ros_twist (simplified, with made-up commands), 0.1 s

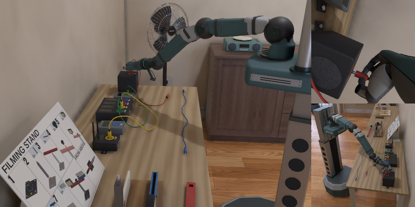R 878 -207 139, 60 -72 -35, 79 61 9, 1, tips 17 35 106, 18 57 107, 7 45 62. Base. Camera -105 1453 698, 41 -83 -38, -90 -44 1

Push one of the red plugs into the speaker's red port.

twist: {linear: {x: -0.002, y: 0.004, z: -0.046}, angular: {x: 0.05, y: -0.14, z: -0.02}}
gripper: {position: 0.000}
thumb: {thumb_x: 0.013, thumb_y: 0.014, thumb_z: -0.021}
index: {index_x: 0.010, index_y: -0.019, index_z: -0.030}
middle: {middle_x: 0.000, middle_y: 0.000, middle_z: 0.000}
cmd_vel: {linear: {x: 0.000, y: 0.000}, angular: {z: 0.00}}
